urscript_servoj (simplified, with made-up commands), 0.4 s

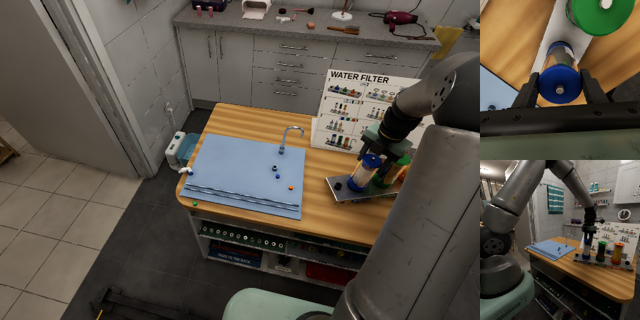R joints 9 29 -6 101 4 51 -158, 543 -126 150, 1 0 -100, -63 -78 0, 56. Torso joints 506. Base. Camera 7 167 713, 63 14 -77, 22 -98 0
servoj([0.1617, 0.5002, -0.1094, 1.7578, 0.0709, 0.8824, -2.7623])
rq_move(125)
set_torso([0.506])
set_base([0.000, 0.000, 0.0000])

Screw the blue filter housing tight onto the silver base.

servoj([0.0026, 0.5141, -0.3131, 1.7600, 0.1925, 0.8928, -1.9827])
rq_move(145)
set_base([0.000, 0.000, -0.0001])
